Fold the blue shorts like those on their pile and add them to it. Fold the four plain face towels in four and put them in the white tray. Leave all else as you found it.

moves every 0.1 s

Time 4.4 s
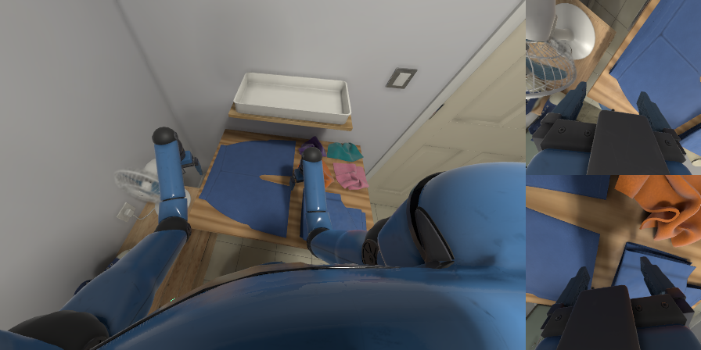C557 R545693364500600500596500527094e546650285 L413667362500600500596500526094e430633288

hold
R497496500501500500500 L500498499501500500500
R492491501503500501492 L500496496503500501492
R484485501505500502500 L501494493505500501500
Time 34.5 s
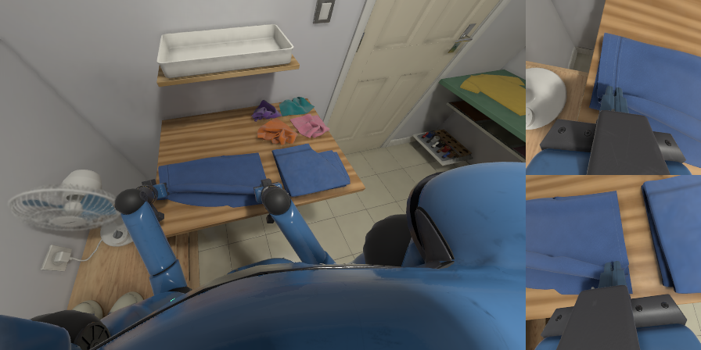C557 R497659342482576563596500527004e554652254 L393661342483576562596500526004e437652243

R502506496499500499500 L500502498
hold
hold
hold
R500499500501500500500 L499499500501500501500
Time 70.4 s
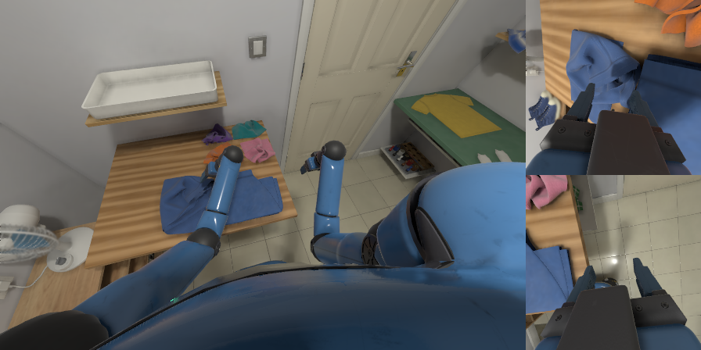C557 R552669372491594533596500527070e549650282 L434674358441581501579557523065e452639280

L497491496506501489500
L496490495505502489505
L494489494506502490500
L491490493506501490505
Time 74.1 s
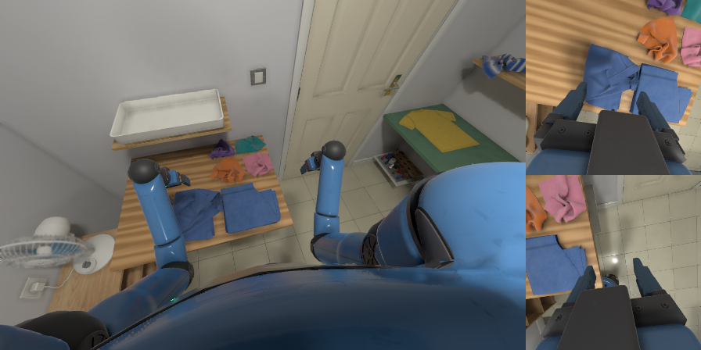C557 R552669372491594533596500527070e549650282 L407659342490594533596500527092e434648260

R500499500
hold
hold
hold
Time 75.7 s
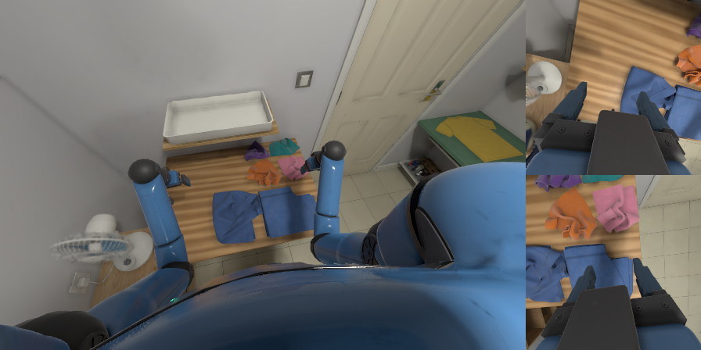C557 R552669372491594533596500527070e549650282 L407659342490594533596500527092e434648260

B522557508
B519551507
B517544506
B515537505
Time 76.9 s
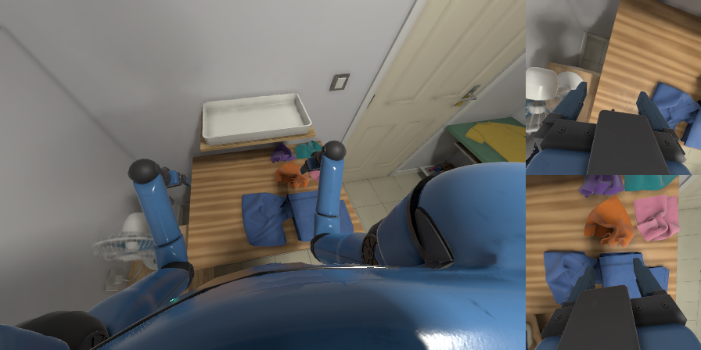C557 R551669372491594533596500526070e548650282 L407658342490594533596501527092e433648260

R495501497 L501503501
R493502493500500499500 L506505502499500499500
R492504488 L512508503499501498500
R490506485500501499503 L516510504499501498500
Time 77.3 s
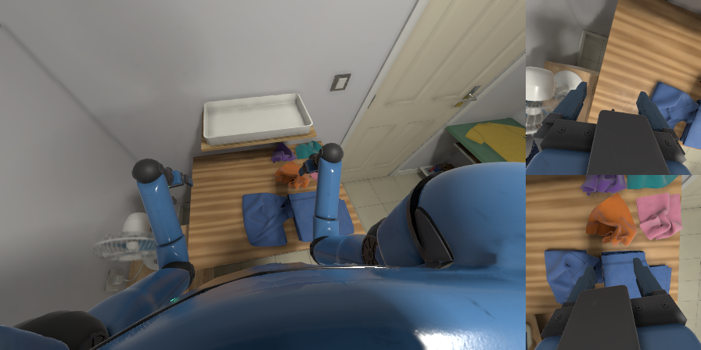C557 R549670369492594533596499526070e548651279 L410661343492594532596499527092e435648260

R485508482500501498500 L519513504498501498500
R481510479501501498504 L521516505498501497497
R478512477501501498500 L523519506498502497500
R476513476500501497505 L525521507497502497500
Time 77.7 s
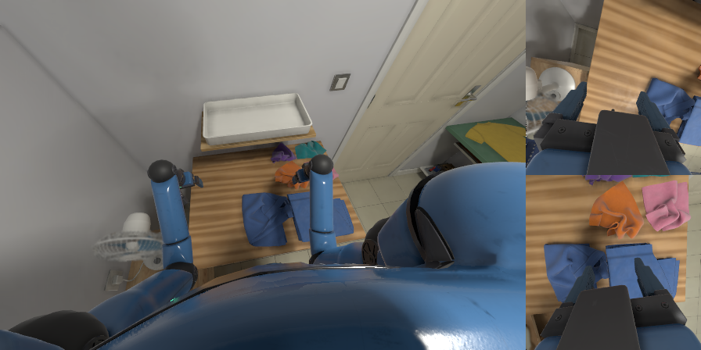C557 R541674360495594534597496525074e547652267 L419668346496596529597496525092e437648260

R476515476500501497500 L527522507497502497500
R476516476500501498500 L527521507498502496494
R476517476500501498500 L527522506497501496500
R475518477500501498500 L527523507497501496500
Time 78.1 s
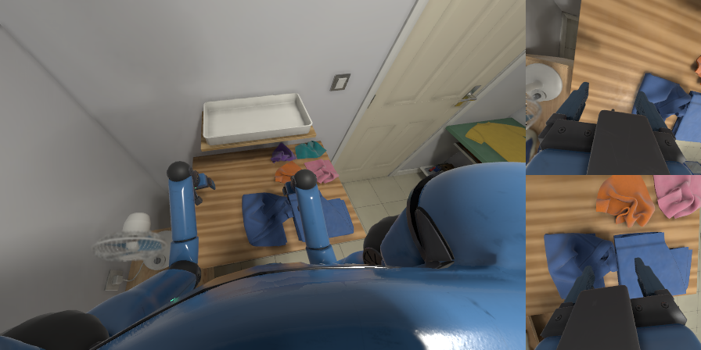C557 R530681349500594534597492523075e548652256 L430678349502597525597493523086e439648260

R474518478500501498500 L527523507498502497500
R474519478501501498504 L526523506498502497497
R474520478501501498500 L527523506497502496500
R474520478500501498505 L527523507497502496500
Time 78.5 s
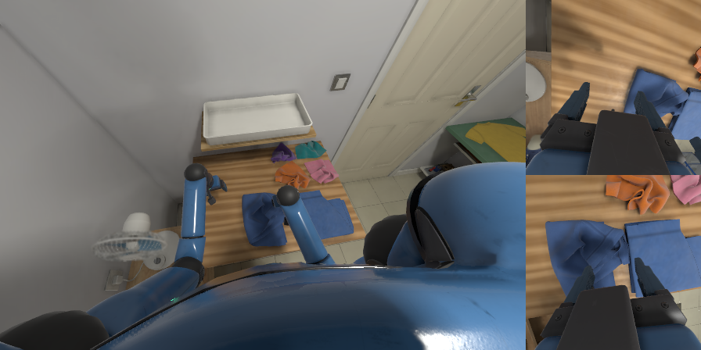C557 R519690339504594535597488521075e553652250 L442689352507598520597488521083e442648262

R473520479500501498500 L527524507498501497500
R473520480500501498500 L527524506498501497497
R472521480 L527524506498501497500
R471522480500500499500 L527525507499501498500
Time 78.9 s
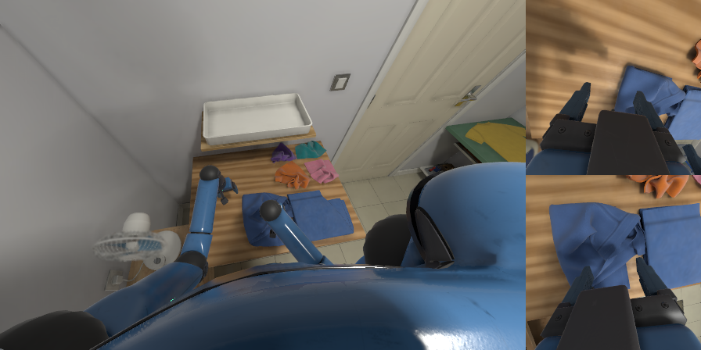C557 R507699330508593535597484519080e557651251 L454700355512598517597485520080e444646266

R471524481 L527526507
R471526482 L526526506
R471526483499500501500 L524525506
R473524484 L523523506
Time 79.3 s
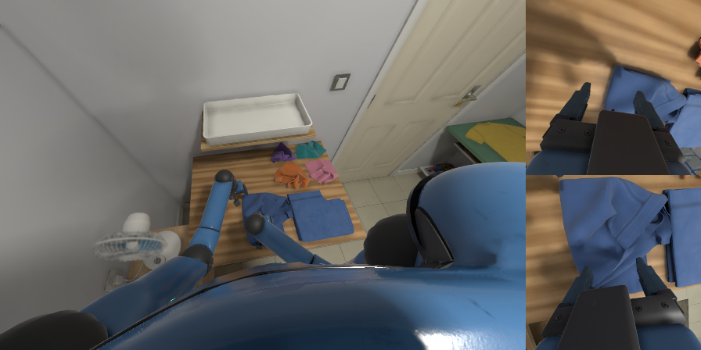C557 R494710322509593536597483519080e555652256 L466711359512598516597485519080e448644271

R477521487 L520520505
R481518490 L516516504
R485514492 L513512502
R489509494 L509508502
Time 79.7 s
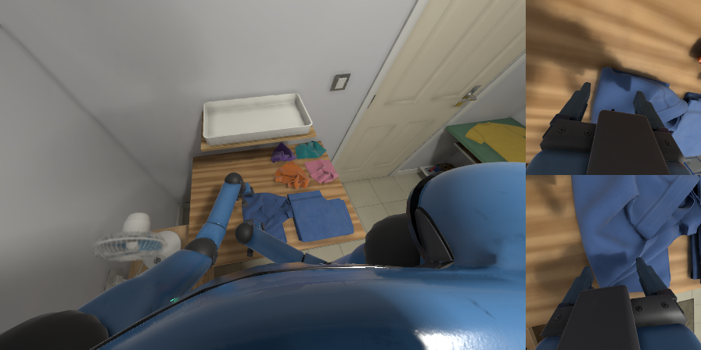C557 R486718317509593535597484519080e551652260 L473719360512598516597484519080e451642275

R495504496 L505504501
R499501499 L501501500
hold
hold
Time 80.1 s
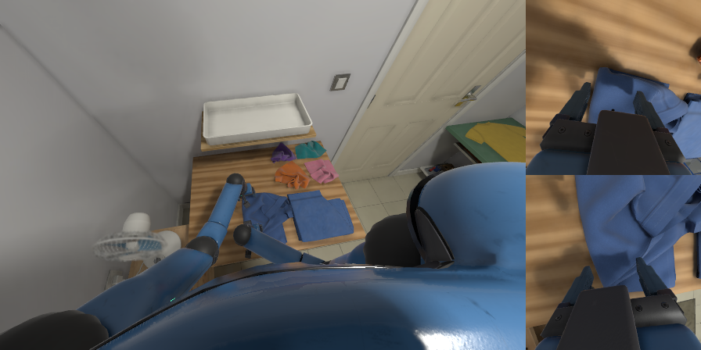C557 R485720316509593535597484519080e550653260 L474720361513598517597484519080e452642276

R499504500 L500503500
R499508500500500500503 L500508499500500500503
R498510500 L500511499
R498512499500500500505 L499512498500500500505
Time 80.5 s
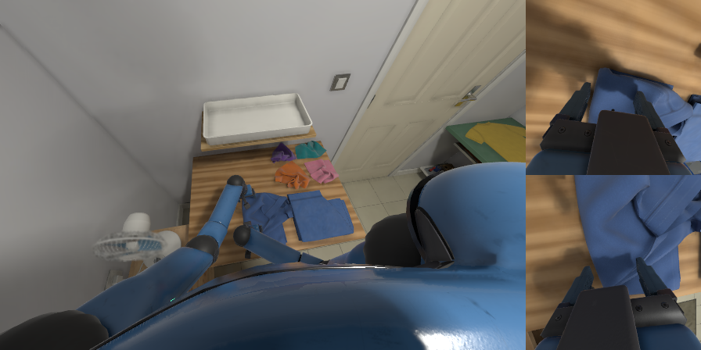C557 R484723316509593535597484519080e549653261 L474724360513598516597484519080e452641276

R498514499 L499513498
R498514499 L500513498
R498511500 L500511499
R499508500 L500509499
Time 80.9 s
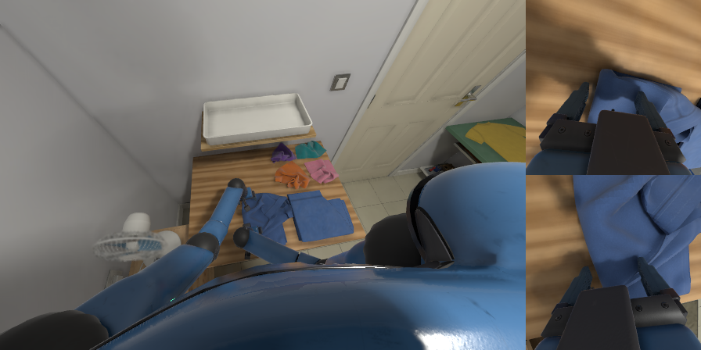C557 R483729316509593535597484519085e547653262 L474730360513598516597484519085e452640278

R499505500 L500505499
hold
hold
hold
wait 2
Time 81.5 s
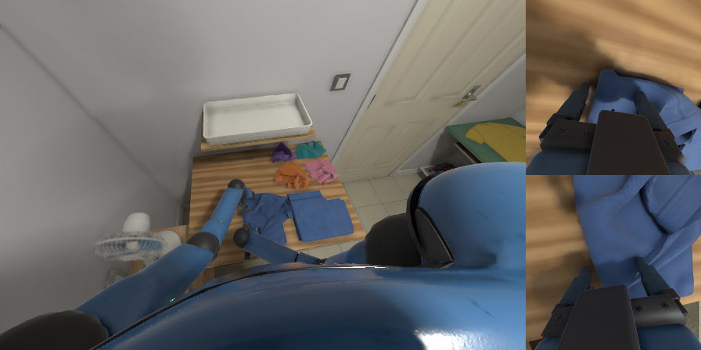C557 R483730316509593535597484519085e547653262 L474730359513598517597484519085e452640279

L500501500
R500501500
R500502500 L500501500
L500501500
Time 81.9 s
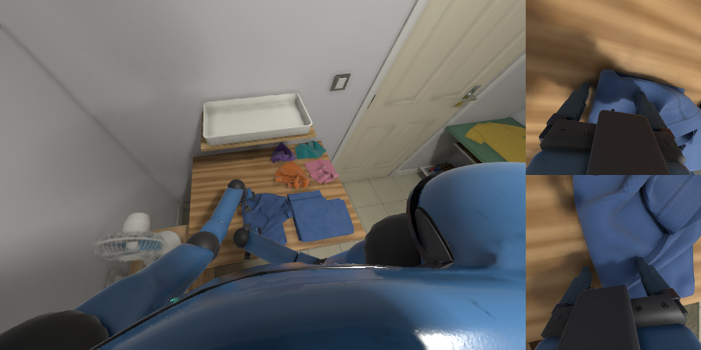C557 R483730316509593535597484519085e547653262 L474731359513598516597484519085e452640279

L500501500
R500501500 L500501500
hold
R501501500500500500494 L500501499500500500494
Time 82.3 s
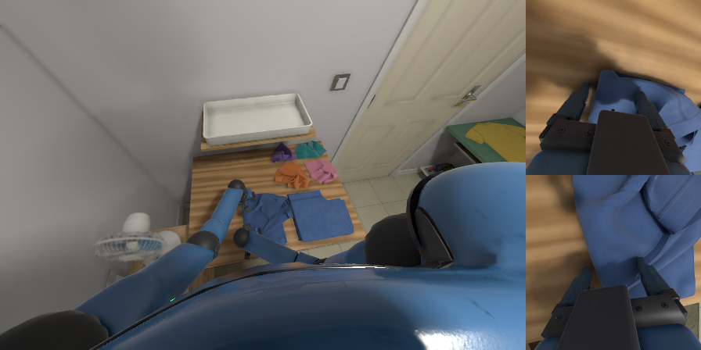C557 R483731316509593535597484519085e547653262 L474731360513598517597484519085e452640279

R502501500 L501502500
R503501500500500500487 L502502500500500500487
R503501500 L503501501
R503500501500500500489 L504500501500500500485
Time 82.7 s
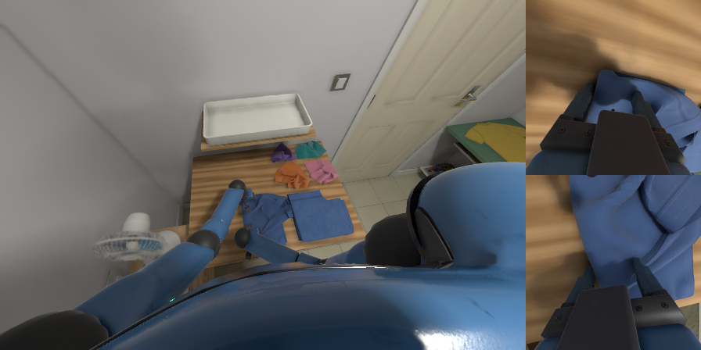C557 R484731316509593535597484519072e547653262 L475732360513598516597484519072e453639280

R503500501 L504500501
R503501501500500500493 L503500500500500500492
R503502501 L503501500
R504501500500500500492 L504501501500500500493
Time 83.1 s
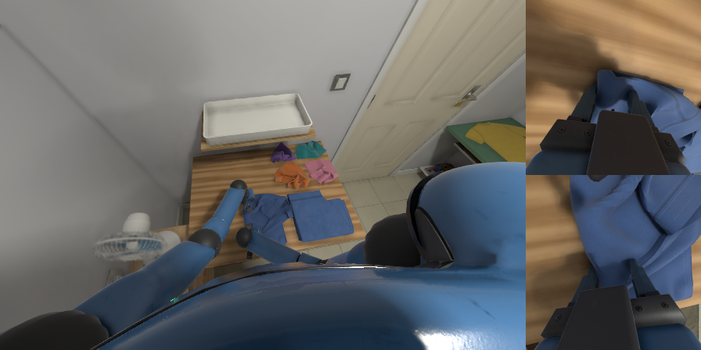C557 R485732317508593535597484519051e548653261 L477732360513598516597484519051e453639281

R504501500 L504501501
R504502501500500500493 L503502500500500500492
R504502501 L503502500
R504501501500500500492 L503502500500500500493
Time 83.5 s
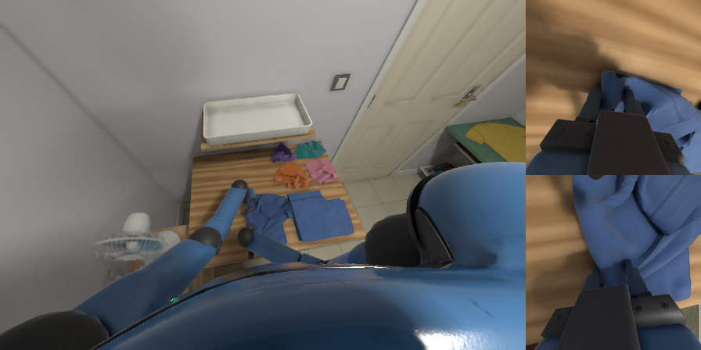C557 R487732317509593535597484519038e549653261 L478732360513598517597484519038e454638282

R504502501 L503502500
R503502500500500500492 L503502500500500500491
R504502500 L503502501
R504503501499500500490 L503503500500500501490
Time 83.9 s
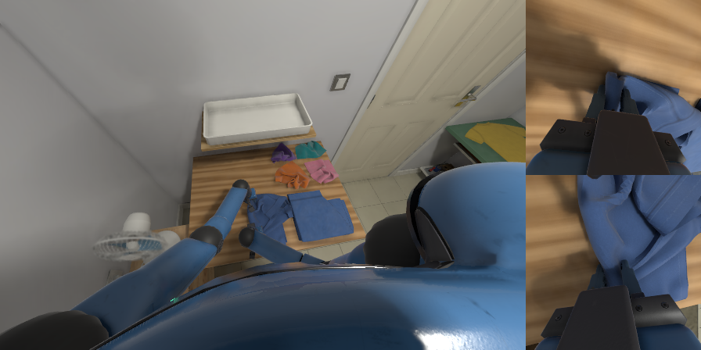C557 R488732317509593535597484519025e550653261 L480732361513598517597484519024e455637283

L503502500
R502503500500500500490 L501503500500500500490
R502503500
R502503500499500500491 L500503500500500500491
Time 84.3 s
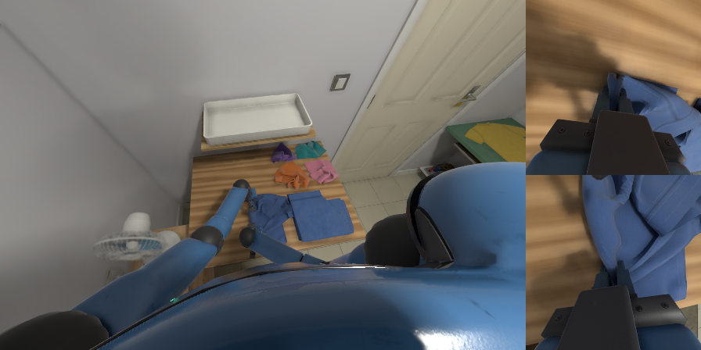C557 R488731318509593536597484519015e550653261 L480732361513598517597483519015e455637283

hold
R502504500500500500493 L500504500499500501493
R502504500500500500493 L500503500499500501493
R502504500499500500493 L499503500500500500493
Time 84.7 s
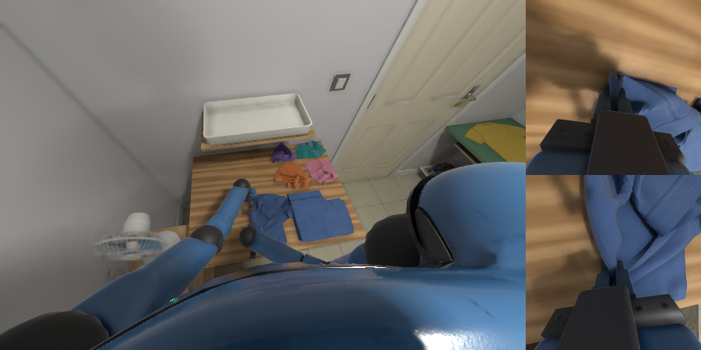C557 R488731318508593535597484519014e550653261 L480732361513598517597484519014e455637284

hold
L499503500
hold
R502503500
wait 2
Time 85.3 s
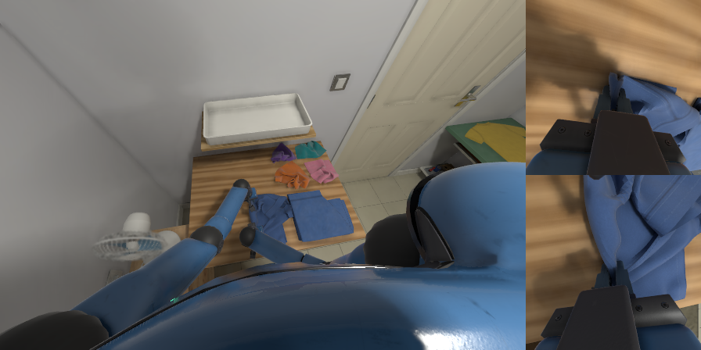C557 R488731318508593535597484519014e551653260 L480732361514598517597483519014e455637283

R502500500 L500499500
R503496500 L500495500
R503492500 L501491501500500501500
R503487500 L502487501
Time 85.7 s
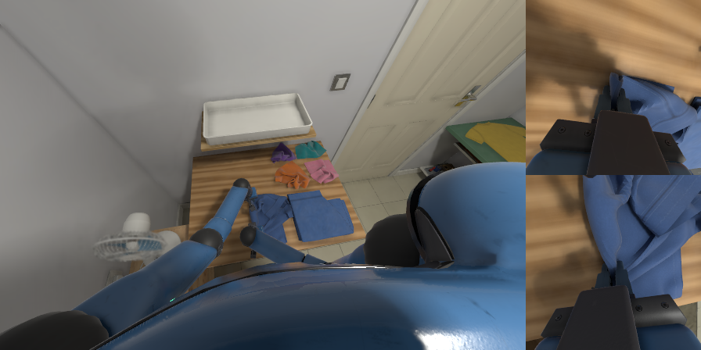C557 R489729317508593535597484519013e552652259 L481729360513598517597484519013e455638280

R503481500 L503481501
R503478500 L503477501500500501500
R504476500 L504476502
R505475500500501500500 L506475503
